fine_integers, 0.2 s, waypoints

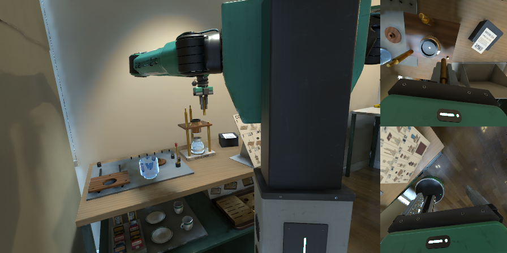R 480 -368 471, 0 0 -100, 0 -100 0, 110. L 604 278 306, 0 0 -100, 51 -86 0, 15. Base. Camera -578 164 461, 96 17 -22, 16 -98 -7
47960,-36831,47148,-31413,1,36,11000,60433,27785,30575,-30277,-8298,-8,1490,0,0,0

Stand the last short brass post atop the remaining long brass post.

47970,-36858,47143,-31411,1,18,11000,60714,26083,30044,-30305,-8302,-53,0,2,-3,-1
